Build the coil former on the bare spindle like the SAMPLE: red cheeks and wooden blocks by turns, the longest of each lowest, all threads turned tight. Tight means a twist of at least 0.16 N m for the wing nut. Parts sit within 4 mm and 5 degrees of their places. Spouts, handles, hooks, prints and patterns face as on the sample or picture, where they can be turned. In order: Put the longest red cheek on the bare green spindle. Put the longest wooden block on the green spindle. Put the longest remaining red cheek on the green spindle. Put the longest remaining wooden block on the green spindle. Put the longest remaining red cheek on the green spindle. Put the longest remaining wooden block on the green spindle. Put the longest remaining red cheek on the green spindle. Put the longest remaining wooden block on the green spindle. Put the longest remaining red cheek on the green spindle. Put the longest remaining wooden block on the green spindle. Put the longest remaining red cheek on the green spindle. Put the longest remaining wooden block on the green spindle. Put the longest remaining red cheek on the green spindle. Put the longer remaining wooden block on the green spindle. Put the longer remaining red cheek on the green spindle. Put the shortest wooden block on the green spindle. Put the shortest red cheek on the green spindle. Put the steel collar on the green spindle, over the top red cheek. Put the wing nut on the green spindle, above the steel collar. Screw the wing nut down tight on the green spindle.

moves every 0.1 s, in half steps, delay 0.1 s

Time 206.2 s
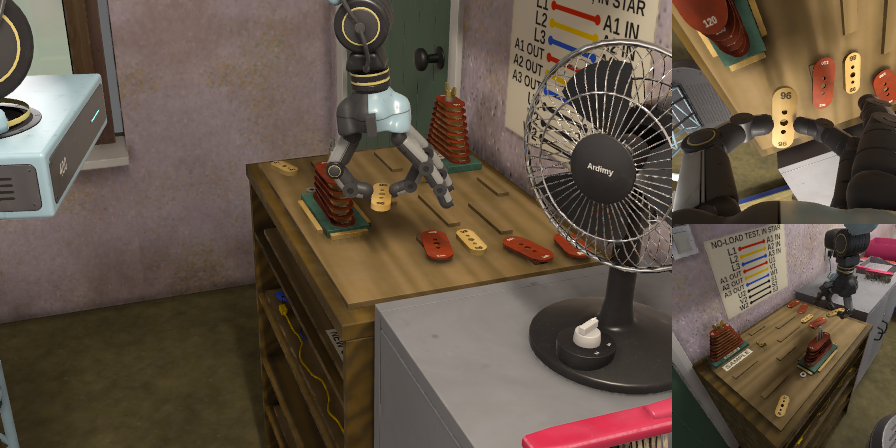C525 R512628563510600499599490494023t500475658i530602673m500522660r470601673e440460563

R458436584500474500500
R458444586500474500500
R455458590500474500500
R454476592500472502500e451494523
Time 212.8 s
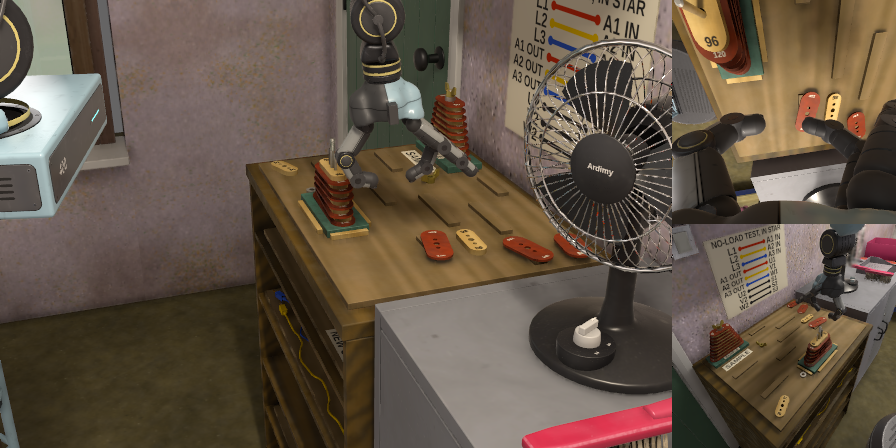C525 R521633571509600501599491514045t500465658i530625657m500533660r470624657e451467563

R565564465500508500500
R557556471500506500500
R542540480500506500500
R526524488
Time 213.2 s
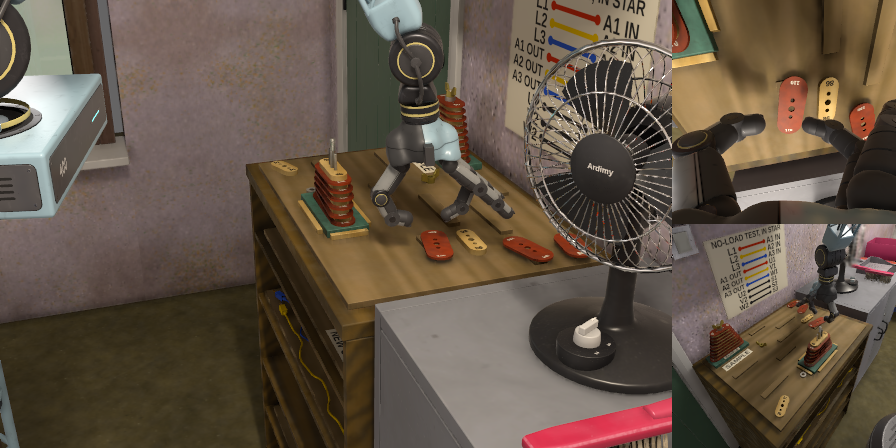C525 R534647563508600500599492509045t500465658i530625657m500533660r470624657e466480561

R512510495
hold
R500500500
hold
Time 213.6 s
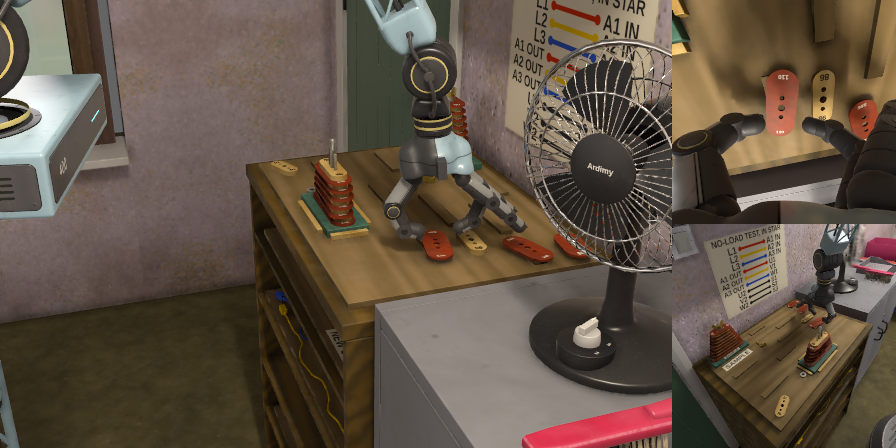C525 R538650561508600500599492507045t500465658i530625657m500533660r470624657e469483561

hold
R500508500
R500516502
R500526502
R500528500
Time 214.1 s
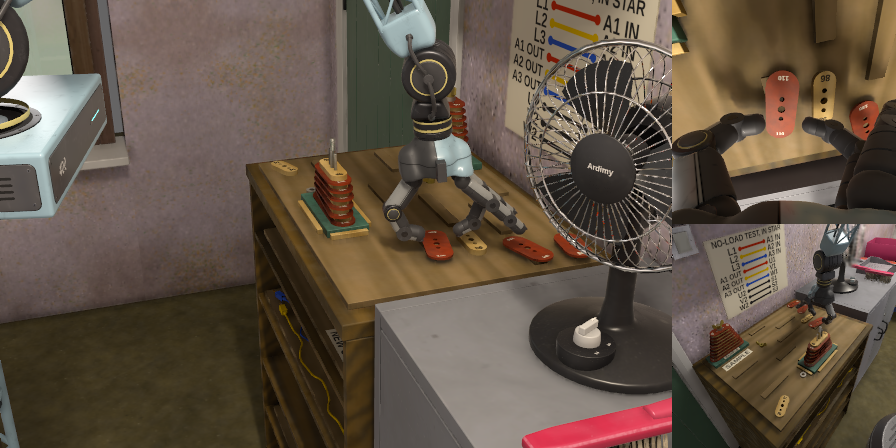C525 R538652562508600500599492507045t500465658i530625657m500533660r470624657e470485561

R500522498
R500512498
hold
hold
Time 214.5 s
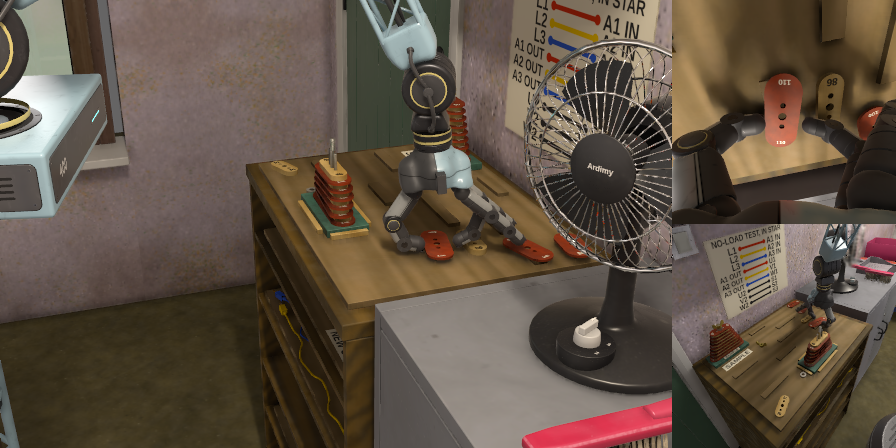C525 R538656562508600500599492507045t500465658i530625657m500533660r470624657e472487561

hold
R500500500t500501500m500496499
Rt500505500m500495499
Rt500508500m500495500
Rm500495500
Rt500501500m500499500
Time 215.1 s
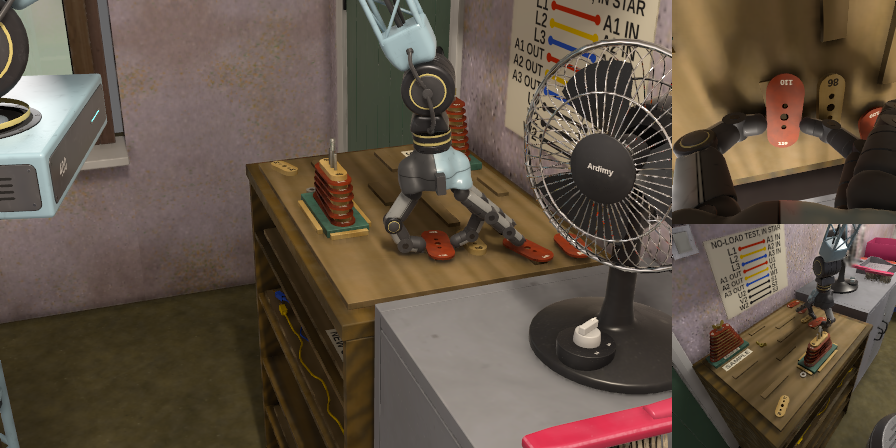C525 R538656562508600500599492507038t500468658i530625657m500529660r470624657e472487561

Rt500500499i500498502m500495498r500497503
Ri500494505m500494497r500493506
Rt500502499i500491507r500493506
Ri500492507r500492506
